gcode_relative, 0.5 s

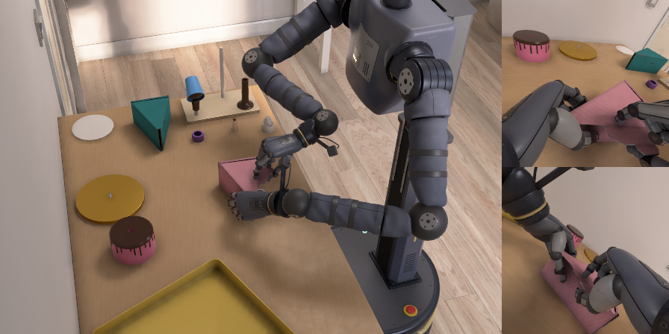R 424 89 932, 48 5 -88, 87 10 48, 12, tips 16 30 123, 15 71 125, 6 44 69, -10 41 61, -22 40 55. L 483 120 899, -11 -75 -65, -99 15 0, 37, tips 15 -17 125, 21 -71 126, 4 -67 125, -13 -63 122, -28 -65 109. Base. Camera 840 1375 2167, -21 -72 -66, -96 28 0

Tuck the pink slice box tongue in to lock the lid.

T1 G91 G1 X-3.8 Y4.0 Z9.0 A-1.8 B16.4 C-0.4 S12.0
T1 M100 (thumb) -0.1 -1.4 0.8
T1 M100 (index) -0.5 0.9 0.2
T1 M100 (middle) 0.0 0.0 -1.3
T1 M100 (ring) -0.3 0.9 -1.7
T1 M100 (little) -0.4 0.0 -1.4
T2 G91 G1 X0.0 Y0.0 Z0.0 A0.0 B0.0 C0.0 S22.4
